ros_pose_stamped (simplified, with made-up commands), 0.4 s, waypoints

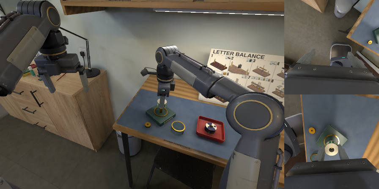R 529 -107 103, 0 0 -100, 98 -19 0, 40. L 453 248 236, 0 0 -100, 0 -100 0, 110. Base. Camera 60 -2 498, 80 -2 -60, -3 -100 0
right_pose: {position: {x: 0.5294, y: -0.1075, z: 0.1026}, orientation: {x: 0.771, y: 0.637, z: 0.000, w: 0.002}}
right_gripper: {position: 0.0403}
left_pose: {position: {x: 0.4529, y: 0.2484, z: 0.2356}, orientation: {x: 1.000, y: 0.000, z: -0.001, w: 0.000}}
left_gripper: {position: 0.1100}
base: {forward: 0.0000, left: 0.0000, turn_left: 0.000}

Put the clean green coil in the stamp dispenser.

right_pose: {position: {x: 0.5295, y: -0.1079, z: 0.0719}, orientation: {x: 0.771, y: 0.637, z: 0.001, w: 0.002}}
right_gripper: {position: 0.0380}
left_pose: {position: {x: 0.4529, y: 0.2484, z: 0.2355}, orientation: {x: 1.000, y: 0.000, z: 0.000, w: 0.000}}
base: {forward: 0.0001, left: 0.0000, turn_left: 0.000}
